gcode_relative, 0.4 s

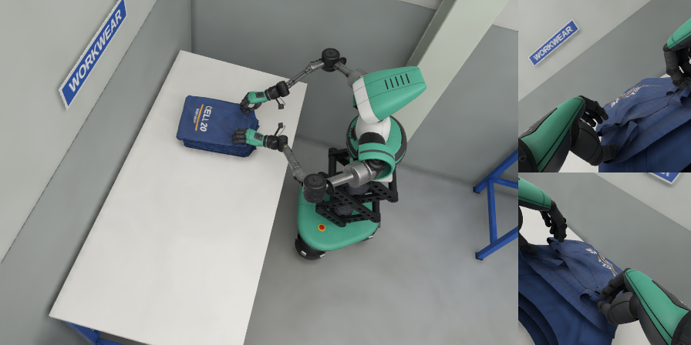R 645 -125 906, 38 16 -91, 88 25 41, 0, tips 15 42 123, 19 58 126, 4 57 125, -13 52 122, -27 53 109. L 651 57 917, 63 -14 -77, -77 4 -64, 45, tips 15 -17 124, 21 -77 126, 4 -77 126, -12 -78 121, -28 -80 110. Base. Camera 617 1297 2623, -4 -53 -85, -99 -12 12

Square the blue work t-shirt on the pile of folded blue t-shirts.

T1 G91 G1 X-3.7 Y11.8 Z-0.1 A0.0 B-3.0 C-0.1 S0.0
T2 G91 G1 X0.0 Y0.0 Z0.0 A0.0 B0.0 C0.0 S45.4
T2 M100 (thumb) 0.1 -0.2 1.0
